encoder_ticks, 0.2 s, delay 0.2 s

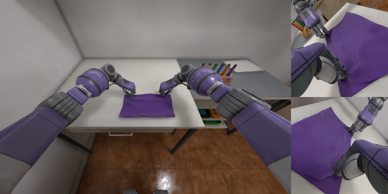R joints 87 22 -65 41 100 -68 -87, 615 -133 826, 10 0 -99, 0 100 0, 0, tips 12 44 123, 22 50 126, 1 53 126, -13 47 122. L joints 83 18 -52 42 87 -71 -84, 613 107 826, 10 1 -99, 1 100 1, 0, tips 16 -41 124, 25 -50 126, 6 -49 125, -10 -43 56. Torso joints 446. Base. Head 0 49. Camera 158 0 1328, 66 0 -75, 0 -100 0
3038,2299,1313,2510,3184,1272,1056,0,12,44,123,22,50,126,1,53,126,-13,47,122,2992,2254,1453,2531,3035,1236,1094,0,16,-41,124,25,-50,126,6,-49,125,-10,-43,56,446,0,0,2048,2049,2602

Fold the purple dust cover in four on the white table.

3038,2302,1315,2508,3184,1270,1052,0,15,32,123,21,63,126,4,65,125,-13,67,123,2992,2257,1455,2530,3035,1234,1091,0,16,-32,123,25,-64,126,6,-64,124,-10,-41,63,446,0,0,2048,2050,2602
